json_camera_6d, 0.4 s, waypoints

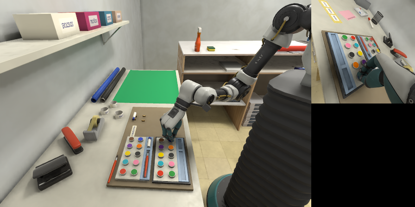R 69 151 675, 0 86 52, -80 31 -51, 0, tips 15 43 124, 24 48 125, 6 48 124, -10 43 56, -22 42 51. Base. Camera 1374, -1 -85 -52
{"arm": {"position": [0.069, 0.151, 0.675], "rotation": [0.599, 0.412, -0.686, -0.800, 0.312, -0.512], "gripper": 0.000, "thumb": [0.015, 0.043, 0.124], "index": [0.024, 0.048, 0.125], "middle": [0.006, 0.048, 0.124], "ring": [-0.010, 0.043, 0.056], "little": [-0.022, 0.042, 0.051]}, "base": [0.000, 0.000, 0.000]}

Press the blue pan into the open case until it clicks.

{"arm": {"position": [0.071, 0.166, 0.686], "rotation": [0.600, 0.411, -0.687, -0.800, 0.320, -0.507], "gripper": 0.000, "thumb": [0.016, 0.055, 0.119], "index": [0.022, 0.044, 0.123], "middle": [0.005, 0.044, 0.122], "ring": [-0.011, 0.043, 0.056], "little": [-0.022, 0.042, 0.050]}, "base": [0.000, 0.000, 0.000]}
